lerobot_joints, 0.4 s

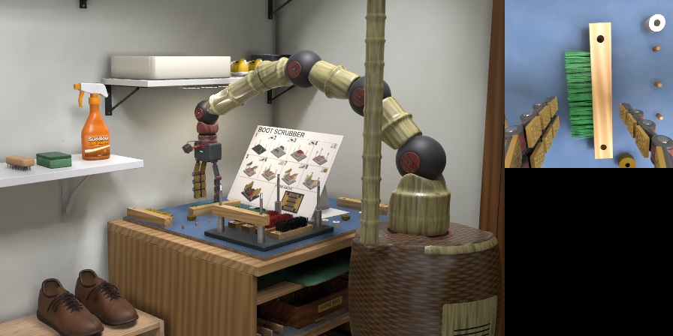R joints -27 44 17 55 -1 63 101, 714 351 71, 0 -1 -100, -96 -29 0, 81. Torso joints 198. Base. Camera -1406 1107 541, 91 -39 -17, -40 -92 1
{"j1.pos": -27.3, "j2.pos": 44.3, "j3.pos": 16.9, "j4.pos": 55.1, "j5.pos": -0.6, "j6.pos": 63.5, "j7.pos": 100.6, "grip.pos": 62, "t1.pos": 197.9, "forward.pos": 0.0, "left.pos": 0.0, "turn_left.pos": 0.0}

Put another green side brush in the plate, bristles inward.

{"j1.pos": -27.5, "j2.pos": 44.5, "j3.pos": 17.5, "j4.pos": 55.5, "j5.pos": -0.7, "j6.pos": 62.1, "j7.pos": 100.6, "grip.pos": 62, "t1.pos": 197.9, "forward.pos": 0.1, "left.pos": 0.0, "turn_left.pos": 0.0}
